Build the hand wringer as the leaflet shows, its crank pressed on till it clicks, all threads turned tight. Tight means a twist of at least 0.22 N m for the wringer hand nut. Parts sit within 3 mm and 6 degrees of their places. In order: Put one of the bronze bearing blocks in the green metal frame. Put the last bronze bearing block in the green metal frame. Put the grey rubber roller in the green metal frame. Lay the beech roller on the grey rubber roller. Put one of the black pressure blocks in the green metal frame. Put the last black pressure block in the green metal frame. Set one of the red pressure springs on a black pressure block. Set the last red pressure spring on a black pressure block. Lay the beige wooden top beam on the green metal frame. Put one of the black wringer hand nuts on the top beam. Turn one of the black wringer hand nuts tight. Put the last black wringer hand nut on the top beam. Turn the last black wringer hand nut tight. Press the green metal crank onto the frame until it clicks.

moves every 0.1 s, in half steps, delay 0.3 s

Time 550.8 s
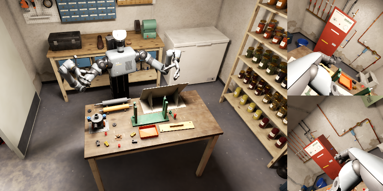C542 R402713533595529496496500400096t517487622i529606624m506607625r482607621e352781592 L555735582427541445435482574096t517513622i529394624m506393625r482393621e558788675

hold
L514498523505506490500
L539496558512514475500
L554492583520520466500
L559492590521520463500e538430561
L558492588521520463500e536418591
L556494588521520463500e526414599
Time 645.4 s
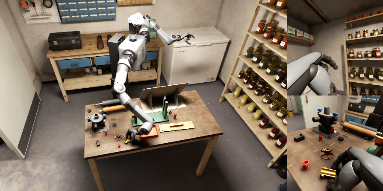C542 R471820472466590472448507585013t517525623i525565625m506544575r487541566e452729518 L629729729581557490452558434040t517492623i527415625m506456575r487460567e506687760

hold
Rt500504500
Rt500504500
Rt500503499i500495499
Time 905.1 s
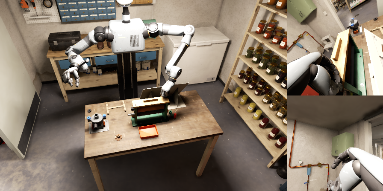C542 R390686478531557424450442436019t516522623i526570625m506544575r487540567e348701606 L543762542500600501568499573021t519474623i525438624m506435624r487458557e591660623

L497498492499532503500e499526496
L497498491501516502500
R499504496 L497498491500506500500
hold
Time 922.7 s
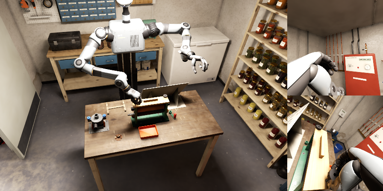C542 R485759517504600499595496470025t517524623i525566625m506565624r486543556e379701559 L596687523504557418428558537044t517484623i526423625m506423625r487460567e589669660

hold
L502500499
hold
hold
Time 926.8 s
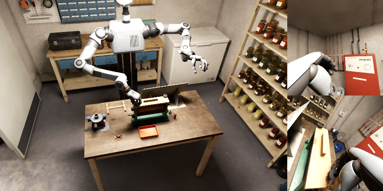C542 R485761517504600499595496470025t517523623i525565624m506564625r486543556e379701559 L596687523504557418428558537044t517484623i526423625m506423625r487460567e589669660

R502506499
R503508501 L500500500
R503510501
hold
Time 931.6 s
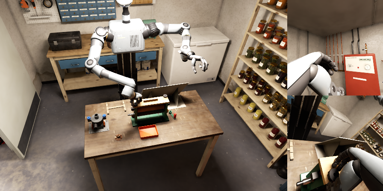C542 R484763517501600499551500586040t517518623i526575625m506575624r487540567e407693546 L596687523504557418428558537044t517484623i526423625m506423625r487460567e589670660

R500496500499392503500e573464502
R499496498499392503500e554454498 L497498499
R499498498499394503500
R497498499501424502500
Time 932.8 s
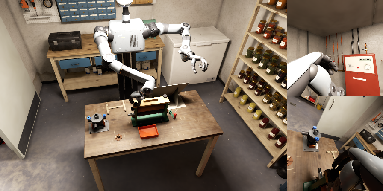C542 R484762516500600500415500553040t517518623i526575625m506575624r487540567e436682545 L596687523504557418428558537044t517484623i526423625m506423625r487460567e589669660

R500500500500506500500t500504500i500495500m500495500 L500498500
R500500500500504500500t500504500m500496500
R500500500500504500500t500504500
R500500500500504500500t500504499
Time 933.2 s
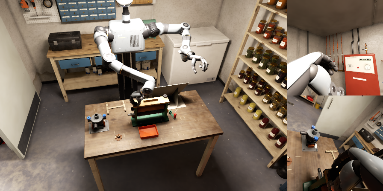C542 R484762517500600500417500555031t517523623i526570625m506570624r487540567e436682545 L596687523504557418428558537044t517484623i526423625m506423625r487460567e589670660

R500500500500512500500t501511498i500495499m500495498r500500497
R500500500500546500500t502517495i499491498m500492497e498498501
R501500502499582498500t502517495m500491496r500500497
R501500502499600498500t502518495i499490497m500490497r500500497
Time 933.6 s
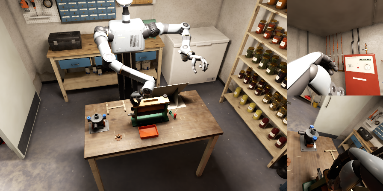C542 R484762517500600500419500558027t517525624i525569625m506569625r487540567e436683545 L596687523504557418428558537044t517484623i526423625m506423625r487460567e589670660

R499500503501604497500r500500497
R501500502501604497500r500500497e427504485
R501500504499604498500t501517496i499491498m500491497r500500497
R501500504499604498500t501516496m500492497
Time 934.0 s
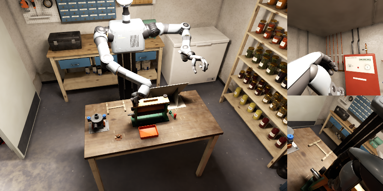C542 R484763517500600500466500594025t517526623i525568624m506568624r487540563e433684545 L596687523504557418428558537044t517484623i526423625m506423625r487460567e589670660

R503500503501604497500t501515496i499492498r500501497
R503500501501604497500t501514496i500494498m500494498e393500510
R503500501499604498500t501513497i500495499m500495499
R504502501500602500500t501512497r500501499
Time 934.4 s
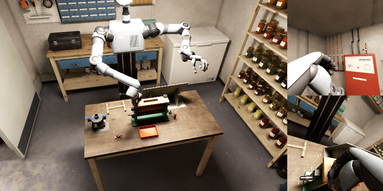C542 R484762517500600499541501591025t517525623i525567624m506567624r487540559e414685542 L596687523504557418428558537044t517484623i526423625m506423625r487460567e589670660

R504502499499598498500t502513497m500494498
R504502499499590498500r500501499
R504502499501584497500e450516528
R504502501501582497500t501512498m500495499
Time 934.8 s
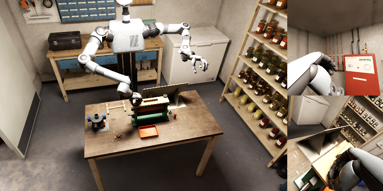C542 R484762517499600500593501537025t516525623i525567624m506567624r487542557e393684545 L596686523504557418428558537044t517484623i526423625m506423625r487460567e589670660

R503502501499584498500 L499502498
R502502499497588499500i500496499
R504502499497596499500t502511497m500496498
R504502499497602499500t503510498i500497499
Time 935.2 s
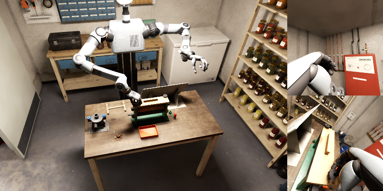C542 R484762517499600501597501476026t516524624i525566624m506567625r486542556e381687550 L596687523504557418428558537044t517484623i526423625m506423625r487460567e589669660

R503502497499606498500t503508498m500497498
R503500497499606498500t503510498m500496498 L504500501
R503500497498606501500t503513497i500495499m500495498
R504500499499604503500t503516496i500494499m500493498e597550517
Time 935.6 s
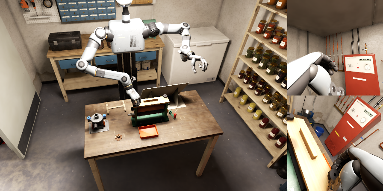C542 R484762517500600500559500419026t516525623i525567624m506567624r486542556e382704560 L596687523504557418428558537044t517484623i526423625m506423625r487460567e589669660

R502500499499572503500t503517496 L502502499
R502500499499530503500i499493498m500492498
R502500499501508502500t504515497
Rt504514497i500495499m500493498
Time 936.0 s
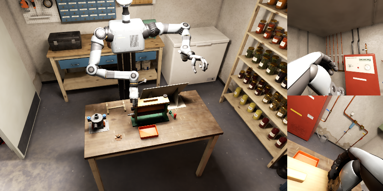C542 R484762517501600500489500401025t516525623i525566625m506568624r486542556e398718566 L596687523504557418428558537044t517484623i526423625m506423625r487460567e589670660

Rt503511498i500496499m500494498
R502500499501498502500t501505499i500498499m500498499
R502500499501496502500t499500500i500500499m500501500
R502502499501496502500t499499500i500501500
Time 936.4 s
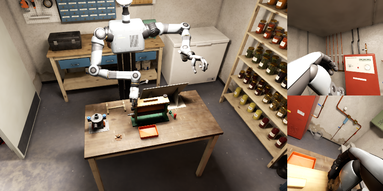C542 R484762517501600500482500402025t516525623i525566625m506567625r486542556e402719567 L596687523504557418428558537044t517484623i526423625m506423625r487460567e589670660

R500502500501496502500t500499500i500502500m500502500
R499502498501494502500t500498500i500503501m500502500
R497500499502492499500t500496500i500505501m500505500r500500501 L497500499
R497500499502464499500t501494500i501506500m500506500r500499505
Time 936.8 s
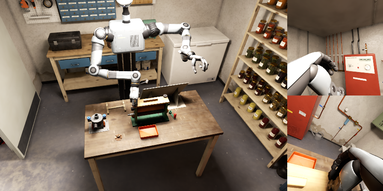C542 R485762517500600499484500401028t515523624i525567624m506569625r486542556e401719567 L596687523504557418428558537044t517484623i526423625m506423625r487460567e589670660

R498502501501426502500m500504500e429464485
R496502501501404502500t501498500r500499505
R496500501500398500500r500499505
R499500503500396500500i500501500r500499505e436430469
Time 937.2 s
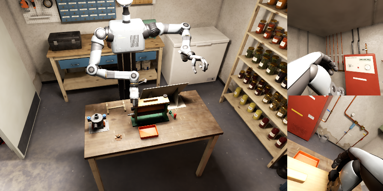C542 R485763516500600500504500400038t516519624i526573625m506574625r487542559e398718566 L596687523504557418428558537044t517484623i526423625m506423625r487460567e589670660

R500498500500396500500
R502498499502402499500
R502500499503410501500r500500501
R500500500503414501500 L503500501
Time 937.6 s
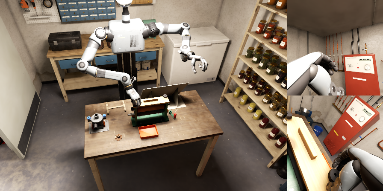C542 R484763517499600499571500430040t516518624i526575624m506575625r487540565e382706561 L596687523504557418428558537044t517484623i526423625m506423625r487460567e589670660

R497498497502418499500
R499496498500422500500
R500498500501416502500
R501498502503410501500
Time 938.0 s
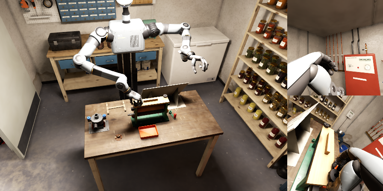C542 R484763517499600500599501489041t516518624i526575624m506575625r487540567e381688551 L596687523504557418428558537044t517484623i526423625m506423625r487460567e589670660

R503496503504404499500
R503498503503400501500
R501498502501396502500
R500498500501396502500
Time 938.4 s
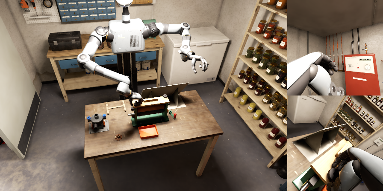C542 R484763517500600499587501549041t516518624i526575624m506575625r487540567e391683545 L596687523504557418428558537044t517484623i526423625m506423625r487460567e589670660

R501498502501396502500e611492497
R501498502501398504500
R499498503501424504500
R499500503501464502500
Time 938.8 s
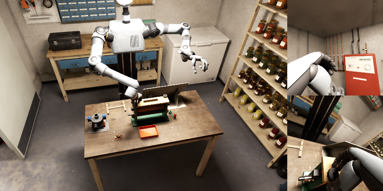C542 R484763517501600499530500595041t516518624i526575624m506575625r487540567e411686542 L596687523504557418428558537044t517484623i526423625m506423625r487460567e589670660

R496498499 L496498499
hold
hold
hold
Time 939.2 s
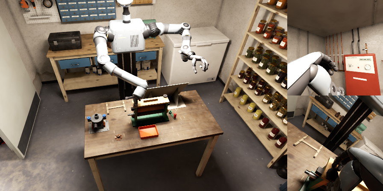C542 R485763517501600500487500599041t516518624i526575624m506575625r487540567e427685544 L597687523504557418428558537044t517484623i526423625m506423625r487460567e589670660

R503500501
R504502501
R504502501 L503500501
hold
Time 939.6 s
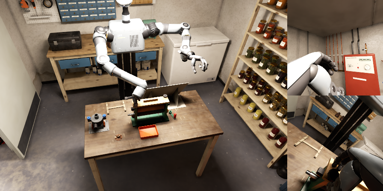C542 R484762517501600500487500599041t516518624i526575624m506575625r487540567e427684544 L596687523504557418428558537044t517484623i526423625m506423625r487460567e589670660

hold
Rt500501500m500499500
Rt500505500i500496500m500494500
R500498500500502500500
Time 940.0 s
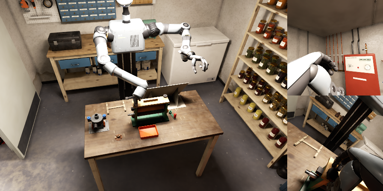C542 R485763517500600500487500599041t516518624i526575624m506575625r487540567e427685544 L596687523504557418428558537044t517484623i526423625m506423625r487460567e589670660

R500498500500504500500t500505500i500496500m500494500
R500500500500506500500t500504500i500496500m500496500
R498500501500506500500t500504500i500496500
R498500501500504500500t501500500i500501500
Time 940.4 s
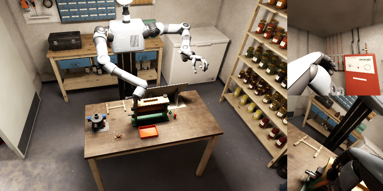C542 R485763517500600500488500599032t516522624i526572624m506570625r487540567e427685544 L596687523504557418428558537044t517484623i526423625m506423625r487460567e589670660

R500500500500504500500t501507498i500498499m500497498r500500499
R501500502500512500500t502513497i500495499m500494498r500500497
R499500503500544500500t502513497m500494498e458500494
R498500501500580500500t502513497i500495499r500500497
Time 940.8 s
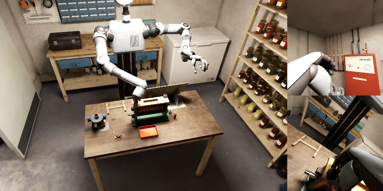C542 R485763517500600500491500600028t516524624i526570624m506567625r487540567e426685544 L596687523504557418428558537044t517484623i526423625m506423625r487460567e589670660

R499500503499598498500t502514497i500495499m500495498r500500497e396506498 L496498501
R499500503499602498500t502516496i500494499m500494498r500500497
R499500504501602497500t502518495i500493498r500500497e397496508
R501500504501602497500t502519495i499492498m500492497r500500497
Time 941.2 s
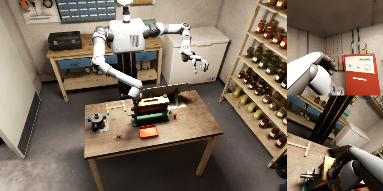C542 R485763517499600500532501595025t517525623i525568624m506565624r487540563e418685543 L597687523504557418428558537044t517484623i526423625m506423625r487460567e589670660

R502502506499596498500t503517496m500493498
R501500504499588498500i499493499r500501498
R502502506499584498500t503516496m500494498r500501498
R504502505499580498500t503515497i500494499e452520527
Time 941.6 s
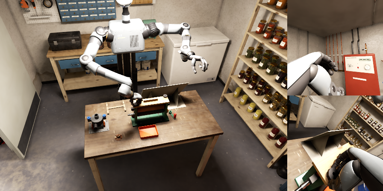C542 R484763516499600500588501548024t515526623i525568624m506564624r487540559e396684544 L596687523504557418428558537044t517484623i526423625m506423625r487460567e589670660

R505502507499578496500t503512498i500496499m500496499r500501499
R506500506499582496500t503510498i500497499m500497499
R506502504499586498500t503509499i500498500m500498500r500501499
R508502504499592498500t503508499i500499500
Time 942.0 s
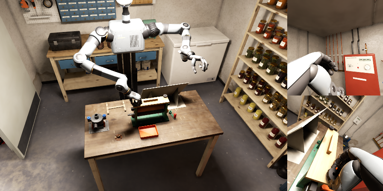C542 R484763516499600500599501489024t515525623i525567624m506564624r487541557e384684548 L596687523504557418428558537044t517484623i526423625m506423625r487460567e589670660

R508500504497598499500m500498500r500501500
R508502504497602499500t503507499i500499500m500499500r500500501
R509502501497604499500t503505499i500500499r500499502
R509502501497604499500m500499499r500499503e583562524
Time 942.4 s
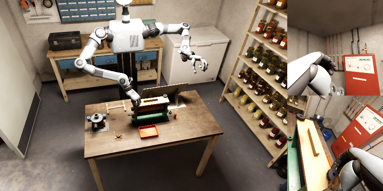C542 R484763516500600501572501431026t515524624i525568625m506564625r486542556e380699557 L595686523504557418428558537044t517484623i526423625m506423625r487460567e589670660

R506500500498602501500t504504499r500499503e593548518
R506500500498572501500t504507499i500499500r500499503
R506500500498532501500t504512498i500497500m500496499r500500501
Rt504518496i499494499m500492497r500500499
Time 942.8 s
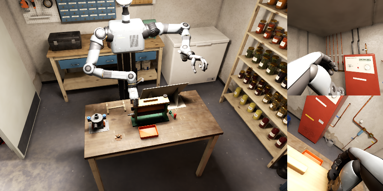C542 R484763517501600501505501400027t515524624i525568624m506565625r487542559e393715565 L596686523504557418428558537044t517484623i526423625m506423625r487460567e589670660

Rt502520495i499493499m500490497r500501498
Rt502516496i500494499m500491497r500500498 L497500499
Rt500507499i500498500m500496499r500500499
R504500499501496502500t500499500i500501500m500501500r500500501
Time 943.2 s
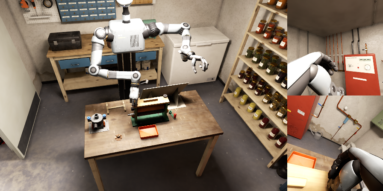C542 R484763517501600500482500402025t518525624i525567624m506567625r487541560e401719567 L596687523504557418428558537044t517484623i526423625m506423625r487460567e589670660

Rt500499500i500502500r500500502
R502500499500494500500t500498500i500502500m500502500
R502500499500494500500t500498500i500503500m500502500
R500500500500494500500t500496500i500504500m500504500
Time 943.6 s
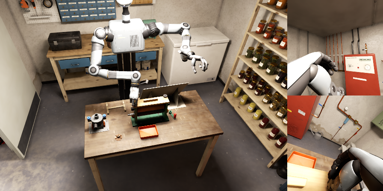C542 R485763517500600500483500401027t517523624i525567624m506568625r487542559e402719566 L596687523504557418428558537044t517484623i526423625m506423625r487460567e589670660

R500500500500466500500t500495499i500505500m500507499r500499503
R500500500501426502500t500497499r500499504e431466484
R498500501501400502500t500499500i500503500m500503499r500499505
R496500501500394500500e419436475
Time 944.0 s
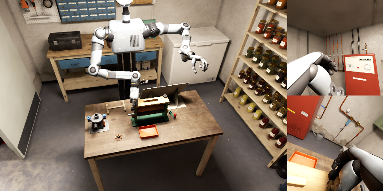C542 R485763517500600500489500401034t517521624i526571624m506571625r487542561e401718566 L596687523504557418428558537044t517484623i526423625m506423625r487460567e589670660

R496500501500392500500r500500502
R498498501502392499500
R502498499502400499500
R502498499502410499500
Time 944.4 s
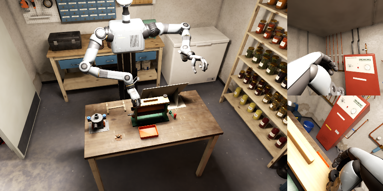C542 R485763517499600500557500418040t517518624i526575624m506575624r487540566e386709562 L596687523504557418428558537044t517484623i526423625m506423625r487460567e589670660

R502498499502418499500 L503500501
R499498496500422500500
R497498499500424500500
R500498500502420499500 L500500500
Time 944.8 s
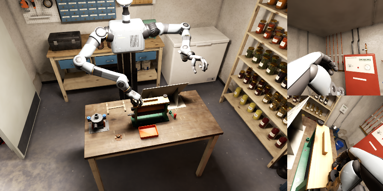C542 R485763517499600500597501475040t517519624i526575624m506575624r487540566e381691553 L596687523504557418428558537044t517484623i526423625m506423625r487460567e589670660

R501496502503410501500
R501496502503400501500
R503498501503394501500
R503498501503392501500
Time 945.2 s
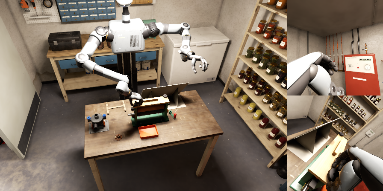C542 R484763517500600499595501532040t517518624i526575624m506575624r487540566e388682546 L596687523504557418428558537044t517484623i526423625m506423625r487460567e589670660

R501498502501392502500e613494490
R499498503501394502500 Le500496500
R500498500501394502500
R500498500499406503500
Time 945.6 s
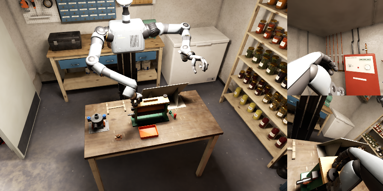C542 R485763517501600500545500589040t517518624i526575624m506575624r487540566e407686543 L596687523504557418428558537044t517484623i526423625m506423625r487460567e589670660

R498498501499446503500 L498500501
R497498499499482503500
hold
R496500499
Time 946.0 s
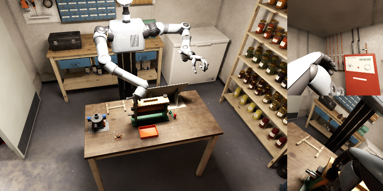C542 R485763517501600500477500597040t517518624i526575624m506575624r487540566e429684544 L596687523504557418428558537044t517484623i526423625m506423625r487460567e589669660

hold
hold
Rt500504500i500497500m500497500
R503500501500502500500t500505500i500496500m500496500
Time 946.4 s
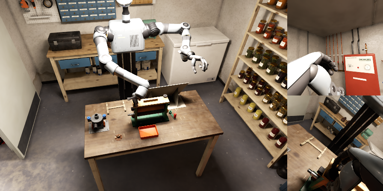C542 R484763517500600500474500597040t517518624i526575624m506575624r487540566e430684544 L596687523504557418428558537044t517484623i526423625m506423625r487460567e589669660

R502500499500504500500t500505500i500496500m500496500
R500500500500506500500t500505500i500496500m500496500
R498500501500506500500t500504500i500496500m500496500
R498500501500504500500t499500500i500496500m500496500
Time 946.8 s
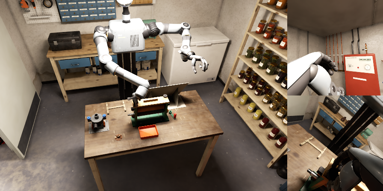C542 R485763517500600500475500597033t517522624i526572624m506572624r487540566e430684544 L596687523504557418428558537044t517484623i526423625m506423625r487460567e589669660

R500500500500504500500t500506499i500498500m500499500
R500500500500512500500t502514496i500495498m500497498r500500497
R500500500500546500500t502520494i499492497m500494497
R501500502501584497500i499492498r500500497e421504487
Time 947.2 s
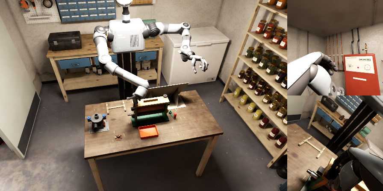C542 R484763517500600500479500598028t516524624i526569625m506568624r487540566e429684544 L596687523504557418428558537044t517484623i526423625m506423625r487460567e589669660

R499500504501602497500t503518495i499490498m500495499r500500497 L498498501
R498498505499606498500r500500497
R500500506499606498500e388500507
R502500506499604498500r500500497
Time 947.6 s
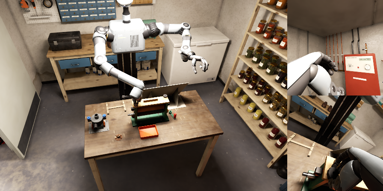C542 R485763516499600500521500598023t516528623i526569624m506565622r487541563e421685543 L596687523504558418428558537044t517484623i526423625m506423625r487460567e589669660

R504500505499600498500
R504502505499598498500t505516496i499492499m500497500r500501497e421480517
R504500505499590496500i499493499m500498500
R504500505499580496500t505515497e449510524
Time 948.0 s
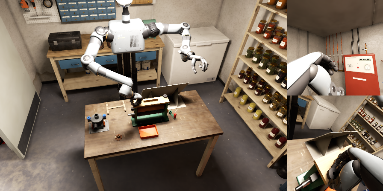C542 R484763516499600499584501555023t515527623i525568624m506565623r487541559e398684543 L596687523504557418428558537044t517484623i526423625m506423625r487460567e589669660

R506502506499576498500t504513497i499494498m500499499r500501499
R508502506499578498500t504512498i500495499m500500499e470564540
R508502506499582498500t504510498i500496499m500501500r500501499
R508500506499590496500
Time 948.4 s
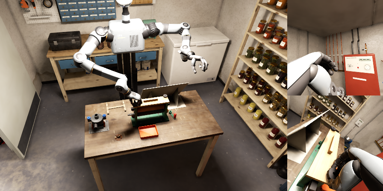C542 R484763516499600500600501494024t516526623i525568625m506565623r487542557e384682547 L596687523504557418428558537044t517484623i526423625m506423625r487460567e589669660

R510502503497598497500
R510502503497604499500t505512497
R509500501497606499500e564576531
R508500499498606501500t505513497m500499500e579564521
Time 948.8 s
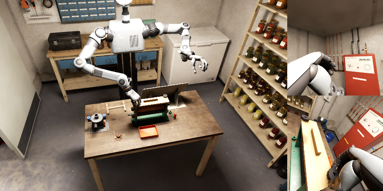C542 R484763516500600501577501436025t516525624i525568624m506566623r486543556e380697556 L595686523504557418428558537044t517484623i526423625m506423625r487460567e589669660

R510500499498606501500t505514497i499495499m500498500e595554518
R510500499498584501500t506515496m500497499
R508500499498542501500
Rt506514497
